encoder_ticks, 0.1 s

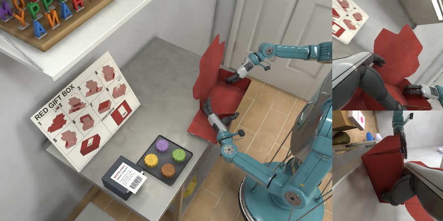R joints 23 32 -33 98 70 -42 -87, 510 -118 29, 63 17 -76, -6 98 17, 10, tips 14 35 123, 20 60 124, 4 61 123. L joints -2 16 -10 94 119 -36 -26, 443 95 82, 14 -99 -6, -98 -12 -16, 96, tips 16 22 118, 22 -116 118, 4 -116 119. Torso joints 319. Base. Camera 205 906 1116, 33 -50 -80, -83 -55 0
2311,2417,1673,3158,2849,1574,1054,10,14,35,123,20,60,124,4,61,123,2029,2230,1936,3114,3401,1633,1757,96,16,22,118,22,-116,118,4,-116,119,319,0,0,2048

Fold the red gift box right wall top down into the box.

2313,2418,1673,3154,2855,1574,1048,0,18,53,116,20,46,119,4,56,122,2029,2230,1936,3114,3401,1633,1757,96,15,22,118,21,-116,118,4,-116,119,319,0,0,2048
